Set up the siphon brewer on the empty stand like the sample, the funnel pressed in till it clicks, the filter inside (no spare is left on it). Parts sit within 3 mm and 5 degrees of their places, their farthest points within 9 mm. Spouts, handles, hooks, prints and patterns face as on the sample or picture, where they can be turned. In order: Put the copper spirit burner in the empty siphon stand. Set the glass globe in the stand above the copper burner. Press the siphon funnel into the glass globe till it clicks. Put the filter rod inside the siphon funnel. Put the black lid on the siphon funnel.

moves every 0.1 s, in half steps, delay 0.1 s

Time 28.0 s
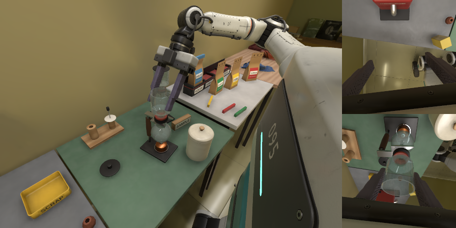C537 R493574356468587462576500436067e587525400 L438572226500600500542500591128e473516161

R500522500
R500526500
R500528500
hold
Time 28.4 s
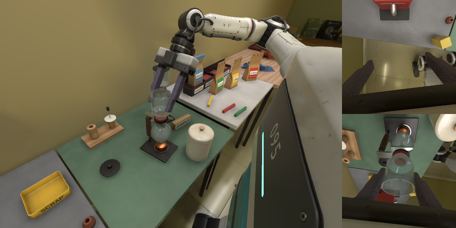C537 R493574356467587462576500435067e587525400 L439572226500600500542500591128e473516161

hold
R500514500
R500502500500500500520
R500500500
hold
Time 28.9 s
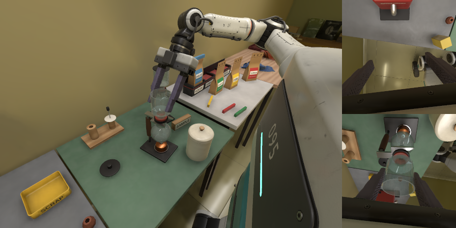C537 R493574356468587462576500436067e587525400 L438572226500600500542500591128e473517161

hold
hold
hold
R500498500
R504488505
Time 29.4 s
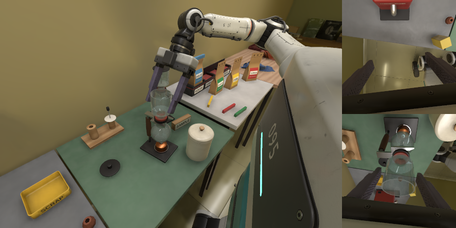C537 R493574356467587462576500435087e587525400 L438572226500600500542500591128e473516161

R508472513
R516450523502496501500
R517434528504488501500
R499436531513470502500
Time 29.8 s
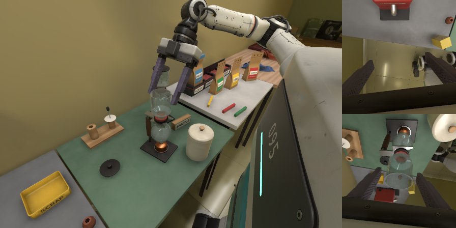C537 R495566359468587462578502437087e589525400 L438572226500600500542500591128e473516161

R475448531522454500482e436454499
R449472533526448500500
R432496534528446502462
R422524535529444503500
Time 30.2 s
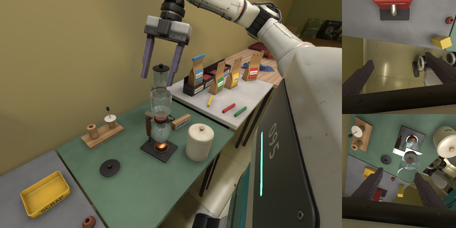C537 R488557366479592467594510468068e576517399 L438572226500600500542501591128e473516161

R416540533530444505481
R415552530530444505500
R414558529529444503500e407498467
R414562529529446503500
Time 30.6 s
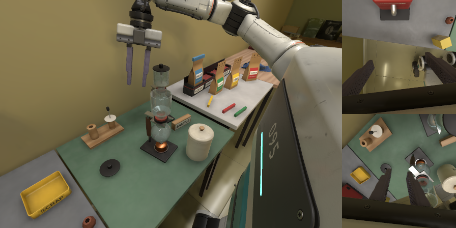C537 R470566373489597481598514513038e554514395 L439572226500600500542501591128e473516161

R412564528530448505500
R412566531530448505500
R412564531528448504500
R418564530528450504500
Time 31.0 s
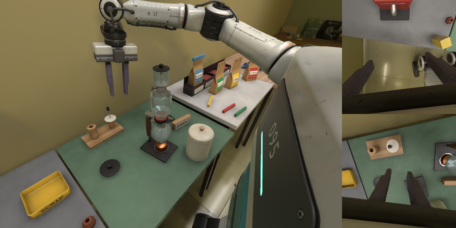C537 R451579380492600497584509553038e534516386 L438572226500600500542501591128e473516161

R427560526526456505500
R449548519517470504500
R471532512509486504500
R488518507
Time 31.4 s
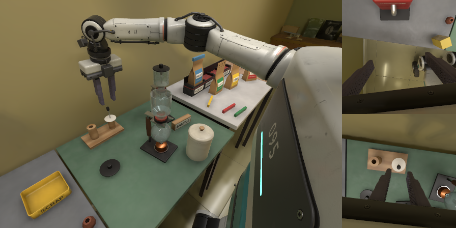C537 R438590384489599509566500575038e521523376 L438572226500600500542501591128e473516161

R498506503502498501500
R499502502
hold
R500502500
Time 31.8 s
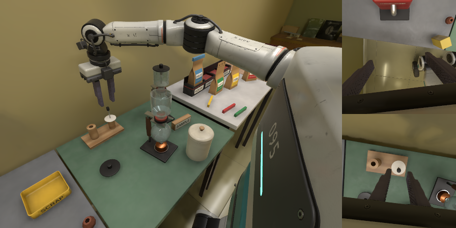C537 R437592385488599510565500576038e520524375 L438572226500600500542500591128e473516161

R499510502
R498520503
R495536504
R495548504500502500486
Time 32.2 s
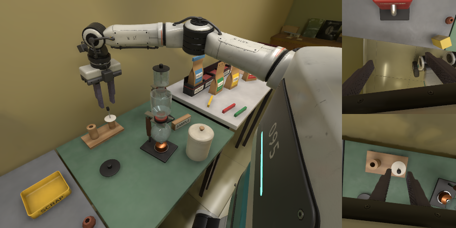C537 R437595385488599510565500576038e520525375 L438572226500600500542500591128e473516161

R495542504
R496526502
R497512501
hold
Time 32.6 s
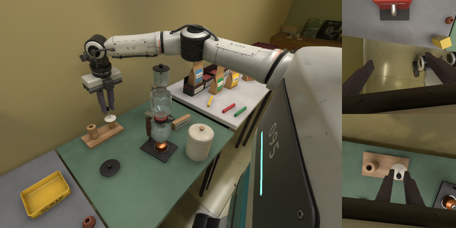C537 R436603386489599510566500575024e519529374 L438572226500600500542500591128e473516161

hold
R500500500500500500476
R500500500
hold
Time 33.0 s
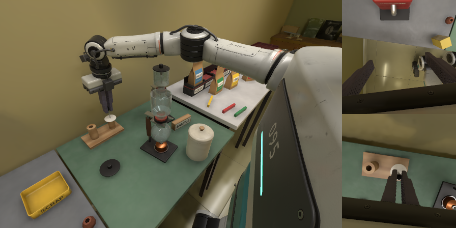C537 R436603386488599510566500575010e519530374 L438572226500600500542500591128e473516161

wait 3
R500488500
R500472500
R500448500
R503428499
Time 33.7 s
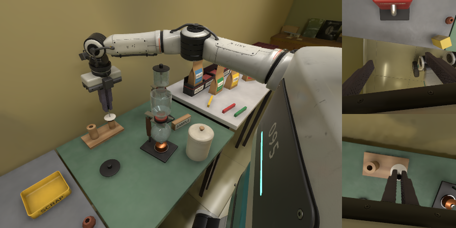C537 R436600386488599510566500575010e519528374 L438572226500600500542500591128e473516161

R513418494500498500500
R525418488500496500500
R542420480500494500500e542448528
R555422474498492499500
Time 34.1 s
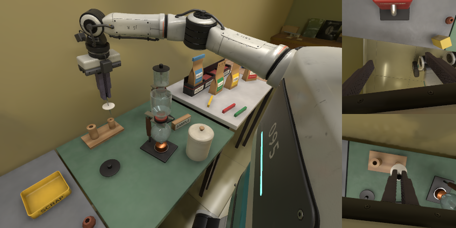C537 R439583384488599510565500576010e522520376 L438572226500600500542500591128e473516161

R562424472498492499500
R566428469498492499500
R566428469499490497500
R566428469499490497500
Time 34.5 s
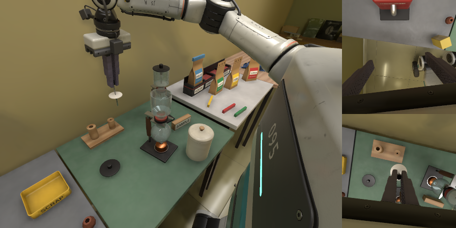C537 R452567378486599510560501580010e534510383 L438572226500600500542500591128e473516161

R567430468498490499500
R568430466498490499500
R568432466499492497500
R570434467499492497500e543470504
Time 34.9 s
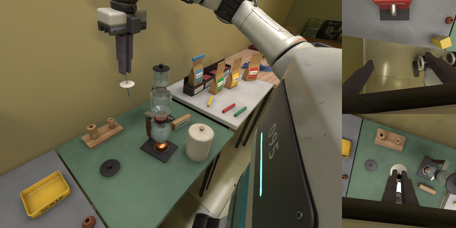C537 R466551371486599508554501584010e545504387 L438572226500600500542500591128e473516161

R574438465498490499500e546472507
R578446463498490499500e546480507
R578464463499490497500e544490510
R571482465499492497500e541498510
